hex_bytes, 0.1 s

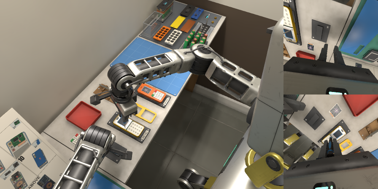R -45 649 400, 0 100 0, -52 0 85, 16. L -118 698 274, -10 98 18, -47 11 -88, 20. Base. Camera 759, 2 79 61, 100 -3 0

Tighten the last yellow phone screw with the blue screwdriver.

8027F3800802801542FFF800800800800800800D04800800800
